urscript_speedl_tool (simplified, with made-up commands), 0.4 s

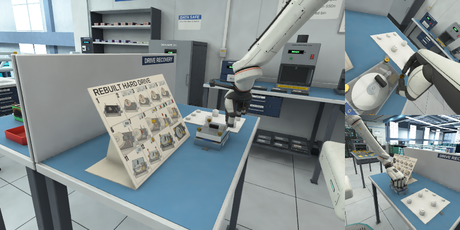R 262 314 856, 1 100 3, 18 -3 98, 8, tips 24 45 154, 25 88 157, 8 62 105, -14 57 94, -30 56 85. Base. Camera 369, 1 31 95, 100 -4 0

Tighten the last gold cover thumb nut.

speedl(in_tool([0.002, -0.001, 0.001, 0.00, -0.01, -0.01]), a=5)
rq_move(245)
set_thumb([0.000, 0.007, 0.003])
set_index([0.000, -0.009, 0.001])
set_middle([0.000, 0.000, 0.000])
set_ring([0.000, 0.000, 0.000])
set_little([0.000, 0.000, 0.000])
set_base([0.000, 0.000, 0.000])
